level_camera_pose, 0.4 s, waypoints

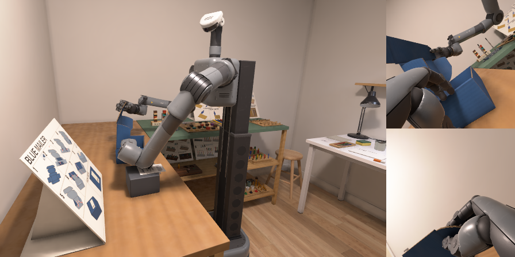R -386 203 1223, 21 0 -98, -91 -35 -20, 0, tips 17 40 123, 24 53 124, 6 54 124, -13 54 121. L -279 391 961, -20 78 59, 24 62 -75, 64, tips 17 -6 124, 27 -87 125, 6 -87 125, -16 -87 121. Base. Camera 452, 1 25 97, 100 -4 0
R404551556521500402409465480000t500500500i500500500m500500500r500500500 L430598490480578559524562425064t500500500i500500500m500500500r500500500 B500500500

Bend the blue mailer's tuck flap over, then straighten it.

R399550555521500402402496479001t504524489i499485493m500494497r500496498 L431602490481581555525558423049i497532495m500496501
